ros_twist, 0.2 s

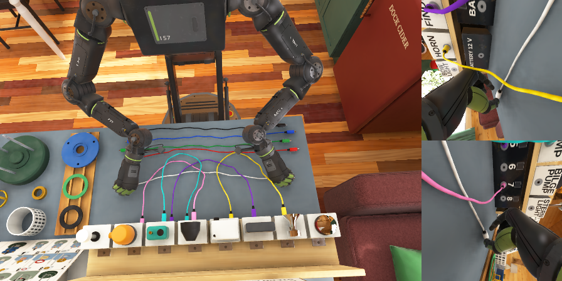R 489 -274 22, 20 -71 -68, 98 21 6, 12, tips 15 28 124, 15 66 126, 6 43 74, -10 40 66, -22 39 59. L 484 346 25, 8 73 -68, -100 5 -7, 12, tips 15 -28 124, 16 -66 125, 7 -43 74, -10 -40 66, -21 -39 59. Base. Camera 706 96 988, -37 -2 -93, 5 100 -4

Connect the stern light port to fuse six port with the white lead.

right_twist: {linear: {x: 0.000, y: 0.000, z: -0.049}, angular: {x: 0.00, y: 0.00, z: 0.00}}
right_gripper: {position: 0.012}
right_thumb: {thumb_x: 0.000, thumb_y: 0.000, thumb_z: 0.000}
right_index: {index_x: 0.000, index_y: 0.000, index_z: 0.000}
right_middle: {middle_x: 0.000, middle_y: 0.000, middle_z: 0.000}
right_ring: {ring_x: 0.000, ring_y: 0.000, ring_z: 0.000}
right_little: {little_x: 0.000, little_y: 0.000, little_z: 0.000}
left_twist: {linear: {x: 0.000, y: 0.001, z: -0.049}, angular: {x: 0.00, y: 0.00, z: 0.00}}
left_gripper: {position: 0.012}
left_thumb: {thumb_x: 0.000, thumb_y: 0.000, thumb_z: 0.000}
left_index: {index_x: 0.000, index_y: 0.000, index_z: 0.000}
left_middle: {middle_x: 0.000, middle_y: 0.000, middle_z: 0.000}
left_ring: {ring_x: 0.000, ring_y: 0.000, ring_z: 0.000}
left_little: {little_x: 0.000, little_y: 0.000, little_z: 0.000}
cmd_vel: {linear: {x: 0.000, y: 0.000}, angular: {z: 0.00}}
